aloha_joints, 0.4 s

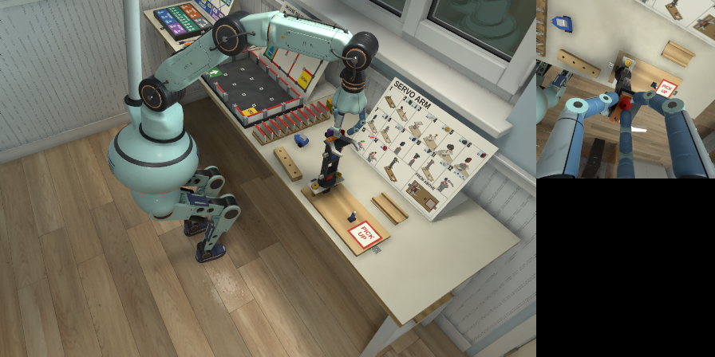R joints 53 35 49 9 90 39, 381 -465 1026, 0 0 -100, -3 -100 0, 25, tips 0 -21 147, 18 11 146, -17 10 147. Torso joints 146. Base. Camera -188 -1098 1734, 30 59 -75, 90 -44 2
[0.923, 0.604, 0.852, 0.161, 1.562, 0.683, 0.18, 0.000, -0.021, 0.147, 0.018, 0.011, 0.146, -0.017, 0.010, 0.147, 0.146, 0.000, 0.000, 0.000]

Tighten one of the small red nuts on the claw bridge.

[0.923, 0.603, 0.856, 0.161, 1.560, 0.684, 0.11, 0.000, -0.015, 0.147, 0.015, 0.009, 0.147, -0.013, 0.007, 0.147, 0.146, 0.000, 0.000, 0.000]
